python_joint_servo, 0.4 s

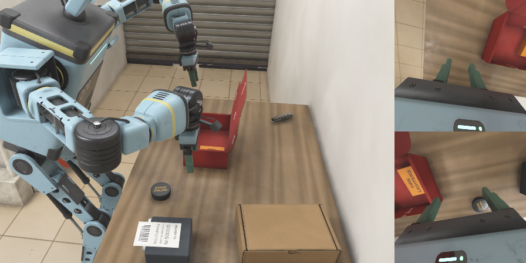R joints 112 47 -94 110 83 -83 66, 488 -217 114, 8 -1 -100, -5 -100 0, 98. L joints 142 47 -122 122 90 -67 68, 460 218 162, 19 -1 -98, -5 -100 0, 41. Torso joints 428. Base. Camera 560 -1042 799, -6 82 -58, 100 7 1
right.servo_j([1.960, 0.819, -1.645, 1.915, 1.442, -1.456, 1.159])
right.gripper.move(0.098)
left.servo_j([2.479, 0.828, -2.134, 2.126, 1.564, -1.165, 1.190])
left.gripper.move(0.041)
torso.move(0.428)
base.move(0.000, 0.000, 0.000)

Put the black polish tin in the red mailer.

right.servo_j([1.860, 1.048, -1.694, 2.188, 1.304, -1.393, 1.232])
left.servo_j([2.473, 0.825, -2.136, 2.124, 1.560, -1.161, 1.191])
torso.move(0.430)
